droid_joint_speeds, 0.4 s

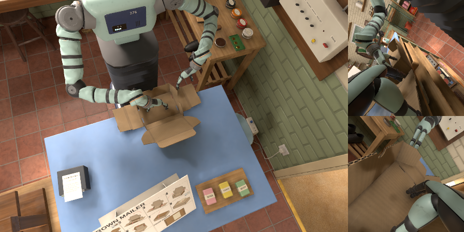R joints 48 26 -57 94 77 -66 -5, 425 34 872, 12 1 -99, 10 99 2, 81, tips 12 -11 103, 18 89 104, 1 91 105. L joints -2 56 -13 127 90 -65 -35, 339 232 900, 29 -3 -96, -19 98 -9, 81, tips 13 11 103, 18 -90 104, 3 -90 105. Torso joints 307. Base. Camera 869 -131 2031, -30 19 -93, 35 93 8

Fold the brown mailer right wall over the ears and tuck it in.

[0.00, 0.00, 0.00, 0.00, 0.00, 0.00, 0.00, 0.08, 0.004, 0.002, -0.001, 0.000, 0.000, 0.000, 0.004, -0.003, 0.001, 0.86, -0.21, -0.67, -0.04, -0.40, -0.67, 1.18, 0.00, 0.000, 0.000, 0.000, 0.000, 0.000, 0.000, 0.000, 0.000, 0.000, 0.000, 0.000, 0.000, 0.000]
